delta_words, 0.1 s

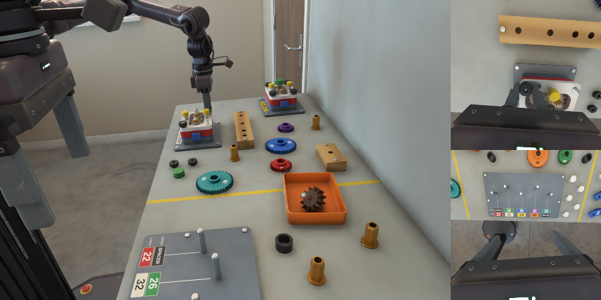R -180 156 254, 0 100 0, 14 0 -99, 110. L -97 385 999, 0 100 0, 0 0 -100, 26. Base. Camera 470, -4 49 87, 100 9 0

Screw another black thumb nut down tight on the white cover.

R right 0 L left 1 down 1 cw 29 close 9 B500500500
